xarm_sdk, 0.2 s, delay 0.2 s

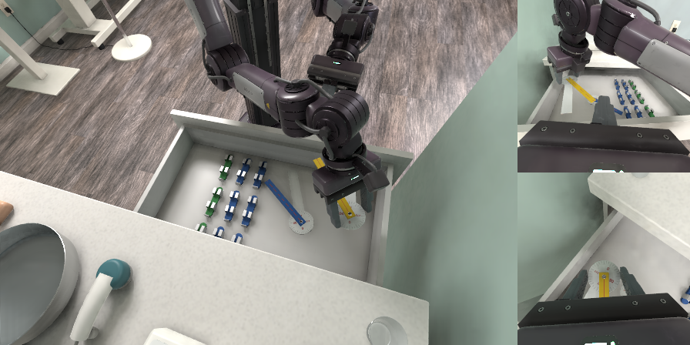R 688 -172 127, 44 -2 -90, -4 -100 0, 60. L 480 -114 188, 57 -76 -31, -80 -60 0, 0. Camera 790 -368 626, -48 14 -87, 45 88 -11
right.set_servo_cartesian([687.6, -172.3, 127.3, -180.0, -26.1, -2.3])
right.set_gripper_position(462)
left.set_servo_cartesian([480.3, -114.2, 187.8, 179.8, -71.8, -52.9])
left.set_gripper_position(0)

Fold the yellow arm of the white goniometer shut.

right.set_servo_cartesian([661.8, -148.6, 148.4, -180.0, -25.6, -1.1])
right.set_gripper_position(348)
left.set_servo_cartesian([480.5, -114.2, 187.2, 179.8, -71.8, -52.9])
